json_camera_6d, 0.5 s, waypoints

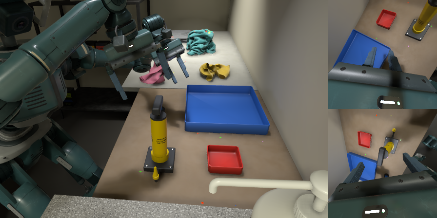R -46 -63 609, 33 80 50, -90 43 -10, 110. L 57 -110 841, 46 89 -3, -89 46 3, 34. Base. Camera 539, -3 -86 -51
{"right": {"position": [-0.046, -0.063, 0.609], "rotation": [0.292, 0.416, -0.861, -0.897, 0.431, -0.096], "gripper": 0.110}, "left": {"position": [0.057, -0.110, 0.841], "rotation": [-0.042, -0.013, -0.999, -0.887, 0.460, 0.031], "gripper": 0.034}, "base": [0.000, 0.000, 0.000]}

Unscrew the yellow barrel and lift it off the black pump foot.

{"right": {"position": [-0.019, -0.064, 0.636], "rotation": [-0.081, 0.513, -0.855, -0.995, 0.003, 0.096], "gripper": 0.110}, "left": {"position": [0.074, -0.095, 0.877], "rotation": [0.526, -0.079, -0.847, -0.766, 0.388, -0.512], "gripper": 0.034}, "base": [0.000, 0.000, 0.000]}
